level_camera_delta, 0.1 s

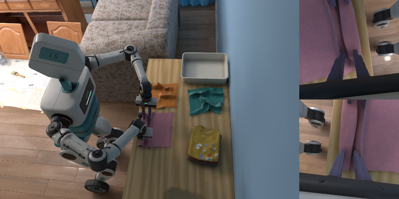R -205 1461 802, -3 97 23, 99 7 -14, 25. L -185 1462 954, -10 97 -21, -99 -7 15, 25. Base. Camera 1493, -9 79 60, 99 11 0

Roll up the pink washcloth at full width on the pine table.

R500500500 L500500500500500500500 B500500500
